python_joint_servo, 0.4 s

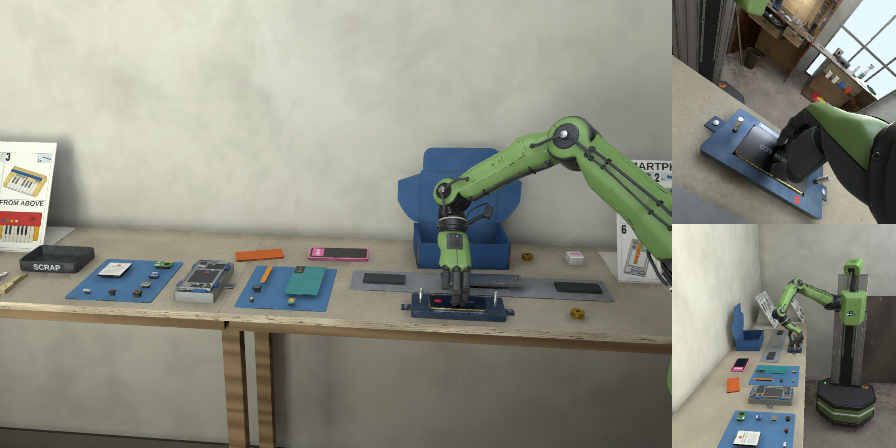R joints -47 135 75 73 54, 471 -377 36, 0 0 -100, -12 99 0, 29, tips 16 24 124, 24 69 126, 6 69 125, -10 40 66. Torso joints 508. Base. Camera 446 979 675, 20 -92 -34, -98 -21 0
arm.servo_j([-0.814, 2.360, 1.314, 1.272, 0.934])
arm.gripper.move(0.029)
arm.move_thumb(0.016, 0.024, 0.124)
arm.move_index(0.024, 0.069, 0.126)
arm.move_middle(0.006, 0.069, 0.125)
arm.move_ring(-0.010, 0.040, 0.066)
torso.move(0.508)
base.move(0.000, 0.000, 0.000)

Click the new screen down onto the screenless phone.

arm.servo_j([-0.825, 2.364, 1.316, 1.255, 0.931])
arm.gripper.move(0.028)
arm.move_thumb(0.014, 0.027, 0.124)
arm.move_index(0.023, 0.069, 0.125)
arm.move_middle(0.006, 0.068, 0.125)
arm.move_ring(-0.010, 0.040, 0.067)
torso.move(0.507)
